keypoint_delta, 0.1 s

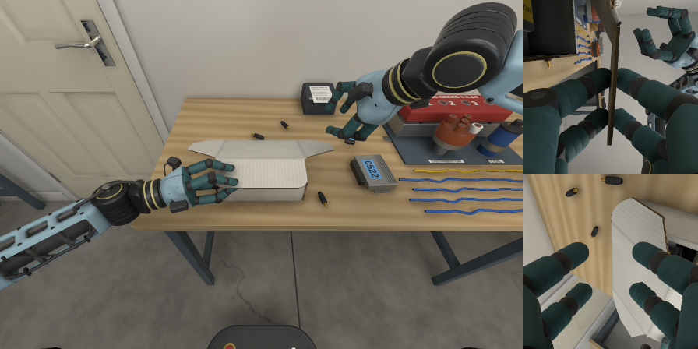R 161 268 377, -31 79 53, 0 56 -83, 31, tips 19 -24 131, 19 24 131, -19 24 131, -19 -24 131. L -67 352 285, 96 -1 28, 0 -100 -4, 0, tips 18 8 131, 19 -6 131, -19 -8 131, -19 7 130. Base. Head 0 50. Camera 496, 0 77 64, 100 0 0

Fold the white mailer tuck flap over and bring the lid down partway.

R500500500500497504500502496t500500500i500500500m500501500r500500500 L499482510500497500500506500t500502500i500498500m500498500r500502500 B500500500
